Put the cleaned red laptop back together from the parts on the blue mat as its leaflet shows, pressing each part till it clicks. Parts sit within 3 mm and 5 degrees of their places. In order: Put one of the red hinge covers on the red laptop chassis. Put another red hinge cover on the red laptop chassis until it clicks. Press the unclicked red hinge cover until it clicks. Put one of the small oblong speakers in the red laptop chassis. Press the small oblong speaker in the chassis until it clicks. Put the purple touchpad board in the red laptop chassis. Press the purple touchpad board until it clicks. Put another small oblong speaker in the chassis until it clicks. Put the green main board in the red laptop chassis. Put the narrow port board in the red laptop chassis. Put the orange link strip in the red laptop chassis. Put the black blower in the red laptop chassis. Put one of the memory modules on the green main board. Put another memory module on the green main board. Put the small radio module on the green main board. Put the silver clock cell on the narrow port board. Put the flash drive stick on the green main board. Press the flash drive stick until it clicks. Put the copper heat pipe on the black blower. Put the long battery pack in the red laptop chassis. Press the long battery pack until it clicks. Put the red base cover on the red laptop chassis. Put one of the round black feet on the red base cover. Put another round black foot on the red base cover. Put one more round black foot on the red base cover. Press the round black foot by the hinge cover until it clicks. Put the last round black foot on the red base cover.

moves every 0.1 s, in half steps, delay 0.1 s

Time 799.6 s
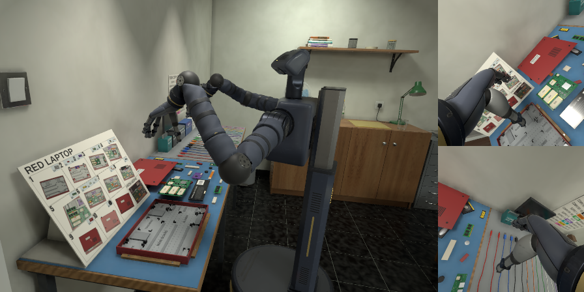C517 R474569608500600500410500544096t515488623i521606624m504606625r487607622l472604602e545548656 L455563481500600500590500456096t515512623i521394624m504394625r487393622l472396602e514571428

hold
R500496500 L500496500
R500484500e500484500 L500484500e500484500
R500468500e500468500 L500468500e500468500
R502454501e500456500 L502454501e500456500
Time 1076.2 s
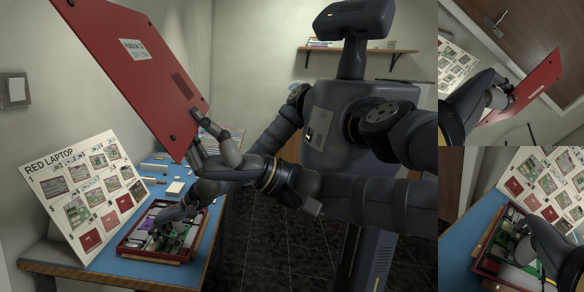C517 R466627415493600498402494518004t518533605i518560608m506545562r490543555l478541551e530594483 L490520348450414509586450505000t515459624i521447625m506449625r488452617l472447608e594531299

R503500500t500502500i501494498
hold
R503500500
Rt500502499
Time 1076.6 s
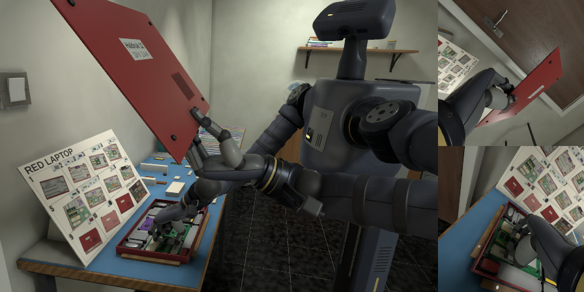C517 R466627415493600498402494518004t518533606i518560608m506545562r490543555l478541551e530594483 L490520348450414509586450505000t515459624i521447625m506449625r488452617l472447608e594530299

Rt500501500i500497499
Rt500499500i500501500
Rt500498500i500502500
Rt500496500i500503500
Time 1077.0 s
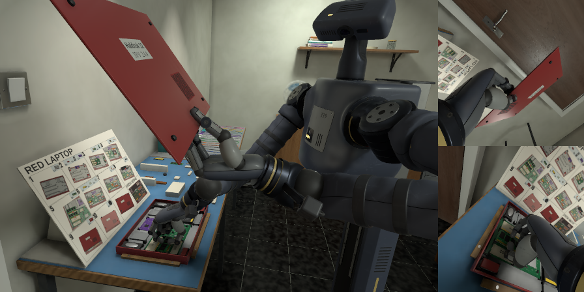C517 R466627415493600498402494518005t518533606i518561609m506545562r490543555l478541551e530594483 L490520348450414509586450505000t515459624i521447625m506449625r488452617l472447608e594530299

Rt500495500i500504500
Rt499491500i499510499m500499504r500499502l500499501 Lt503462477m499512493
Rt499492502i499509499m500499506r500498506l501498505
Rt499494501m500500506r500499504l500499504
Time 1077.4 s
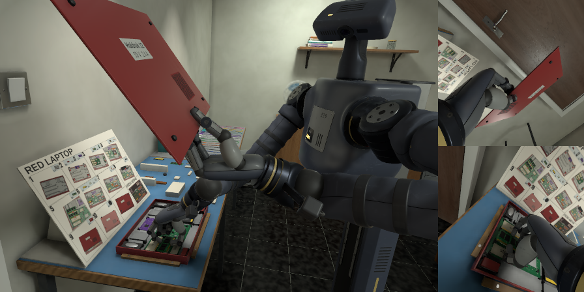C517 R467627415494600498402494518018t517524606i517570608m506544566r490542558l478540552e530594483 L490520348450414509586450505000t516459624i521447624m508449625r488452617l472447608e594530299

Rm500500506r500497504l501499506 Lm497513492
Rm500499505r500498504
R500494500m500499504l501499504
R500486500l500500502 Lm503510495
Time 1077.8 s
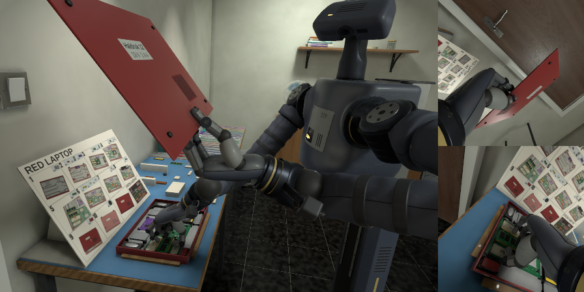C517 R467627415493600498402494518022t517521607i517572608m506544573r490539563l479539558e530594483 L490520348450414509586450505000t515459624i521447625m502450624r488453617l472447608e594530299

R500488500m500500502r500500502
R500494500m500500501
Rr500501501 Lm500512493
Rr500501501
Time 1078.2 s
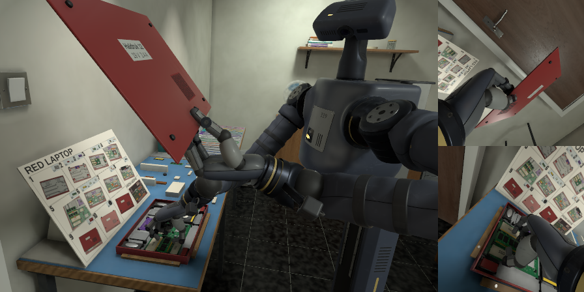C517 R467625414493600498402494518022t517521607i517572608m506544574r490540565l478539559e530594483 L490520348450414509586450505000t515459624i521447625m506449625r488452617l472447608e594530299

Rt500502500i500498500
R502500501501500498500t500505500i500495500
R502500501501500496500
R500500500501500496500i500495500
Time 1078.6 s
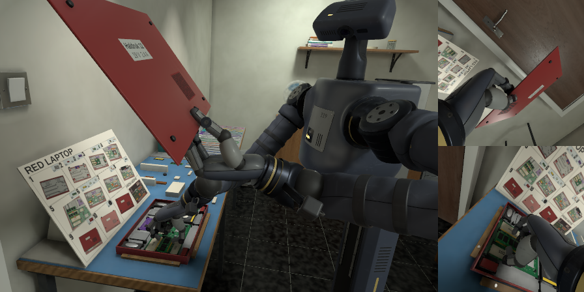C517 R467625415495600498402495518016t517525607i517568608m506544574r490540566l478539559e529594482 L490520348450414509586450505000t516459624i521447625m507449625r488452617l472447608e594530299

R500500500501500496500t501502500i501495500
Ri501495500
R500498500501500498500t501502500i501495500e488492503
R500498500501500498500t500503500i500495500e484488505 Lm498513493
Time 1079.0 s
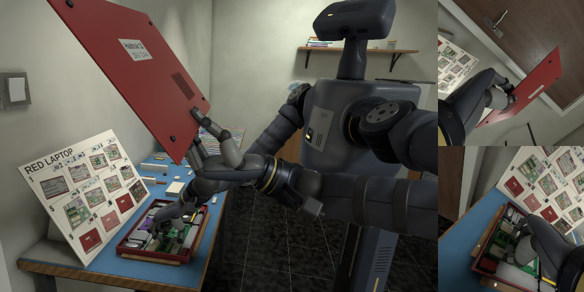C517 R467625415497600499402497518011t518527607i518563608m506543574r490540566l478539559e529593482 L490520348450414509586450505000t516459624i521447625m507449625r488452617l472447608e594530299

R499500502501500496500t500504500i500495500e485488506
Rt500504500i501495500e490492503
R500500500500500497500t500504500i501495500 Lm501511495
R502504501t500504500i501495500
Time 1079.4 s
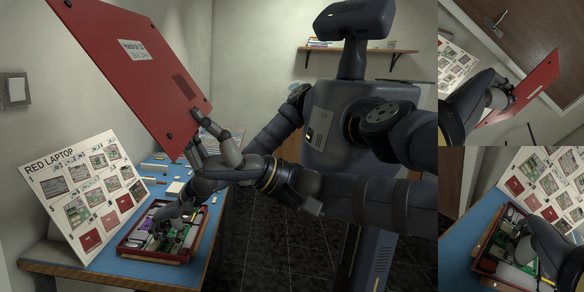C517 R467625415499600500402499518004t518531607i519557608m506543574r490540566l478539559e526591483 L490520348450414509586450505000t515459624i521447625m502450625r488452617l472447608e594531299

R502508501t500504500i500495500
R502512501t500504500i500496500
R500512500t500503500
R500510500t500504499
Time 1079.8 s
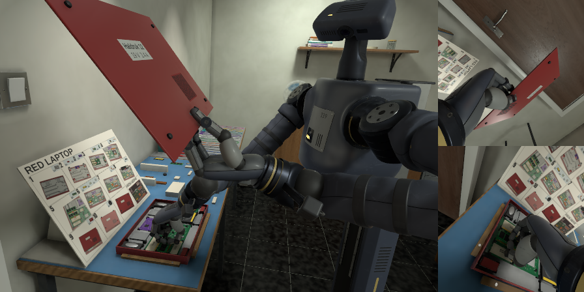C517 R467627415500600499402500518000t518536607i519552608m506543574r490540566l478539559e526591483 L490520348450414509586450505000t515459624i521447625m501450625r488452617l472447608e594531299

R500514500t500505496i501494496m500500499
R500518500t502515490i503486490m500500497r500500497l501500498
R500520500t504523483i505480484
Rt504524483i504482486m500500497r500500497l501500497 Lt503462477i498522488m503510494r501501500
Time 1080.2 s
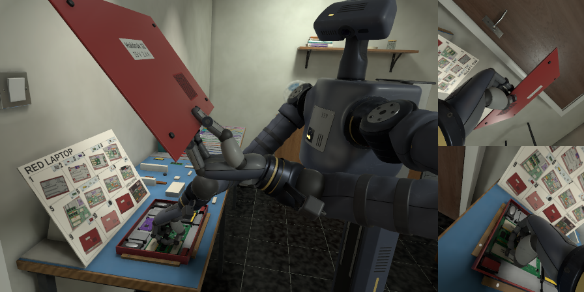C517 R467628414499600499402499518000t517537605i520548604m506543572r490540564l479539558e527592483 L491519348450414509587450505000t515459624i521447625m501450625r488452617l472447608e594531299

R499516502t504525483i504481485m500500497r500500497
Ri505481485m500500497r500500497l501500498
Rt504525482i505480484m500500497r500500497l500500498 Li497520489
hold
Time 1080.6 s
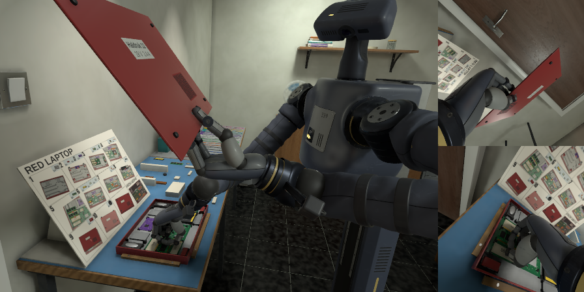C517 R467628414499600499402499518000t517537606i520548605m507544568r490540561l479539556e527592483 L491519348450414509587450505000t515459624i522447625m501450625r489452617l472447608e594531299

R499504502t504521486i504485487
R499486502t501509495i500500497m500500502r500500502l500500502
R499460502t500493502i498515501m500500505r500500504l501499503 Li497520490m504511494
R500434500t500489501i498518502l500500505
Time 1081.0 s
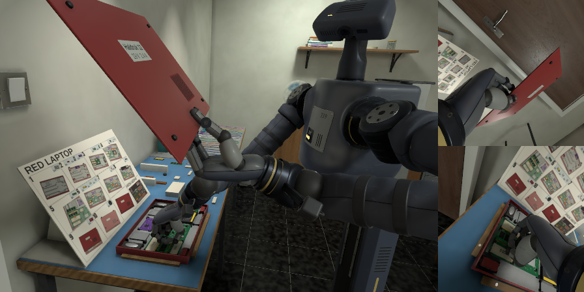C517 R467624415500600500402500518000t517539604i519552605m507543569r490540562l479539556e526591483 L490520348450414509586450505000t515459624i522447624m504449625r489452618l472447608e594531299

R502432501i498515503m500501503l500500503
R502440501t500493501i499507501m500500502r500500502e478478496 Li498521489m497513493
R500456500m500500502l500500501
R498470499r500500502
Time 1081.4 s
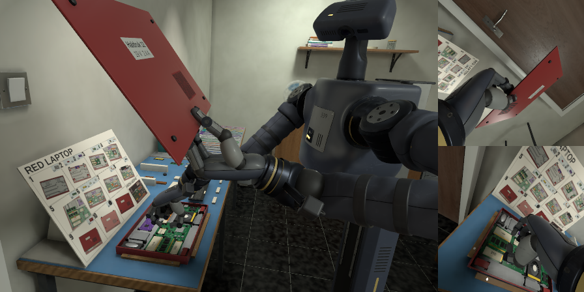C517 R467611415500600500402500518012t517528606i517566608m507544573r490540565l479539559e522587482 L490520348450414509586450505000t515459624i522447625m501450625r489452618l472447608e594531299

R500484500
hold
hold
R500500500
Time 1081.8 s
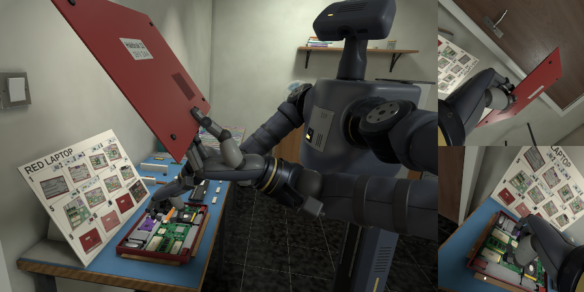C517 R467609415500600499402500518012t518528607i517567608m507544574r490540566l479539560e522587481 L490520348450414509586450505000t515459624i522447625m502450625r489452618l472447608e594531299

hold
B506500500
B520500500
B535500500
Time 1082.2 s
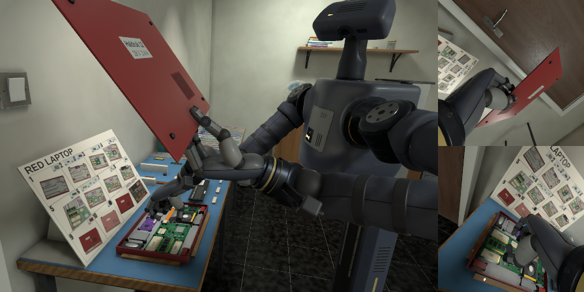C517 R464608414499600500402499518012t518528607i517567608m507544574r490540566l479539560e518587481 L488519348450414509587451505000t515459624i522447625m502450625r489452618l472447608e590530299

R490506500501500498500 B546500500
B550500500
B547500500
Lt502462477m503513492 B537500500
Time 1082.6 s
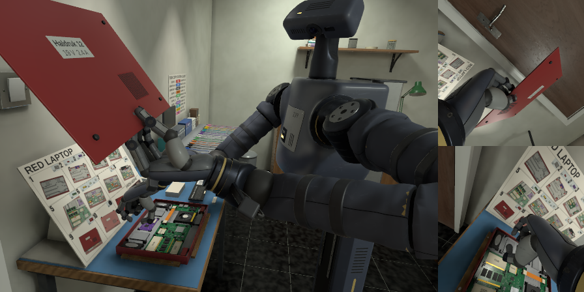C517 R442609412500600500402500518012t518528607i517567608m507544574r490540566l479539560e497586479 L465520346449414509586450505000t515459624i522447625m502450625r489452618l472447608e570531297

B522500500
hold
Li497520490m499512493
hold
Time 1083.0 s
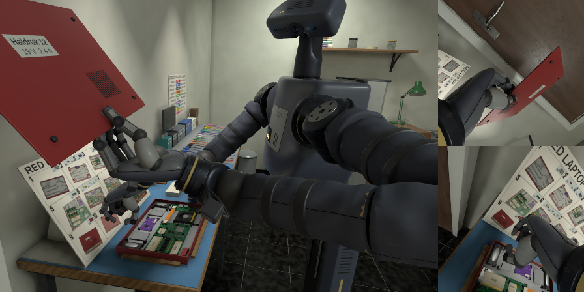C517 R437609412500600500402500518012t518528607i517567608m507544574r490540566l479539560e492586478 L460520345450414509586450505000t516459624i522447625m507449625r489451618l472447608e564531296

hold
hold
hold
R502500501
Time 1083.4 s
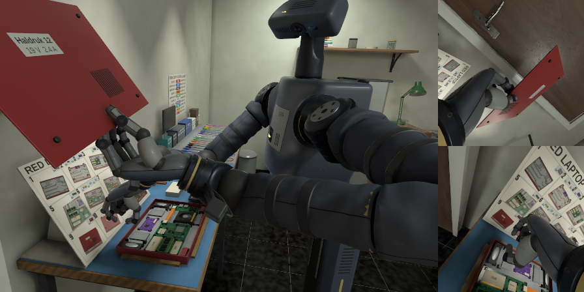C517 R437609412500600500402500518012t518528607i517567608m507544574r490540566l479539560e492586478 L460520345450414509586450505000t516459624i521447625m508449625r489452618l472447608e564531296

hold
hold
hold
R501492518500504500500t499492500i499507500
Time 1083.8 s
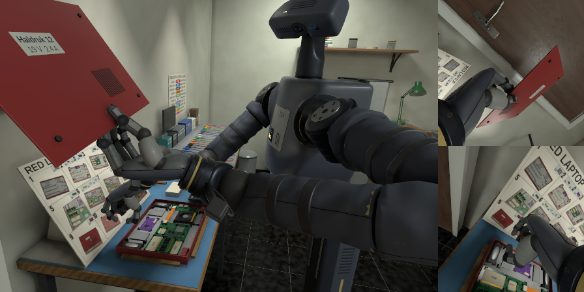C517 R437609412500600500402500518012t518528607i517567608m507544574r490540566l479539560e492586478 L460520345450414509586450505000t516459624i521447625m508449625r489452618l472447608e564531296

R505482539500510500500t499491501i499508500
R508480562500516500500
R510484583500520500500t500498500
R510490596500524500500t500500499
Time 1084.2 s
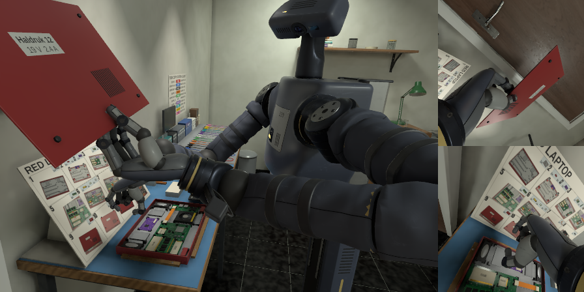C517 R438605422499600500404499527025t517519607i516574608m507544574r490540566l479539560e492588483 L461520345450414509586450505000t516459624i521447625m508449625r489452618l472447608e564531296

R510492598500526500500e512510560 Lt502462477i498521489m497513492
R509494587501522498500
R507494570500518500500e536530510
R506496565500518500500e570558461
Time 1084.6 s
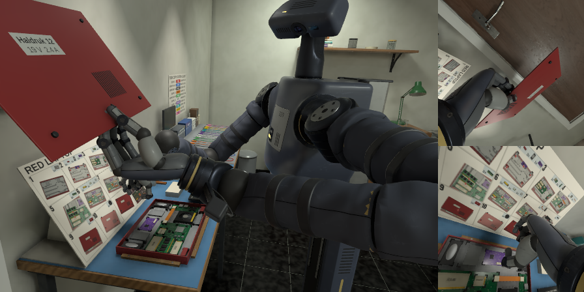C517 R439604442499600500410499543024t517520606i516575608m507544574r490540566l479539560e495590496 L460520345450414509586450505000t515459624i521447625m504449625r489452618l472447608e564530296

R511500578501520498500e576558453
R513500595503524500500e565542471
R513500605503528500500e550528490
R511502607501528498500e537518501
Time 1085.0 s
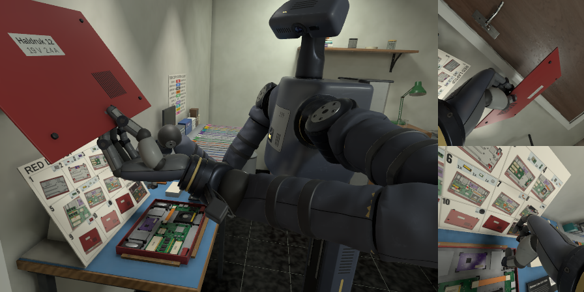C517 R441603464500600499420500560024t517520606i516575608m507544574r490540566l479539560e512603489 L461520345450414509586450505000t515459624i521447625m504449625r489452618l472447608e564530296

R511502604501526498500e530514510
R511502604503526500500e523512520
R511502604502526501500e518508526
R511502604502528501500
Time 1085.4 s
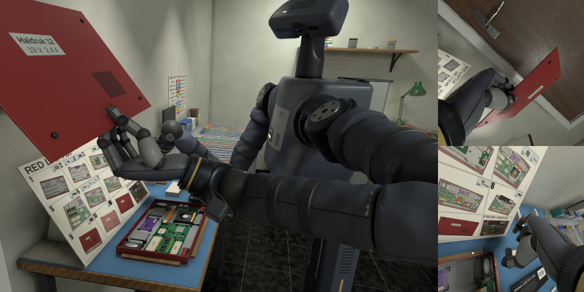C517 R443604487500600499433501574024t517520606i516575608m507544574r490540566l479539560e517605494 L460520345450414509586450505000t515459624i521447625m504449625r489452618l472447608e564531296

R511504604503528500500
R511504604501526498500
R512506603500526500500
R512508603500526500500
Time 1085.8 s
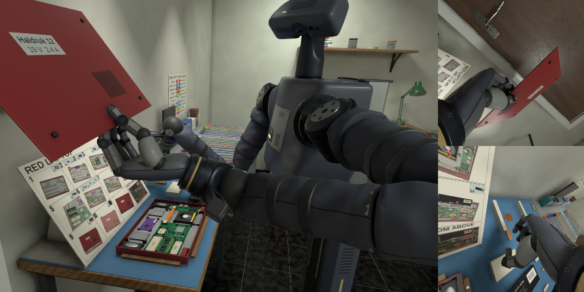C517 R444605510500600499450501587024t517520606i516575608m507544574r490540566l479539560e519605501 L460520345450414509586450505000t515459624i521447625m504449625r489452618l472447608e564531296

R512508603500526500500
R511506604502528501500
R511508604503528500500e497496513
R512510603501526498500
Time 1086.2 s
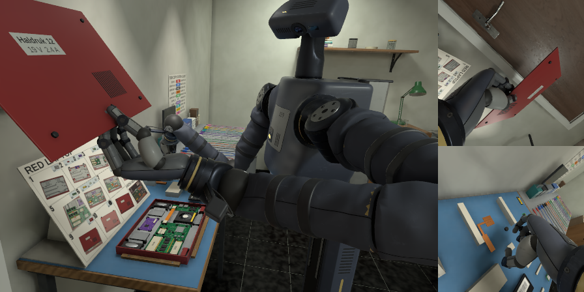C517 R446606533500600499469501595024t517520606i516575608m507544574r490540566l479539560e520604507 L461520345450414509586450505000t515459624i521447625m504449625r489452618l472447608e564531296

R511514601500526500500
R511514601502526501500
R512516603502526501500
R512518603503526500500
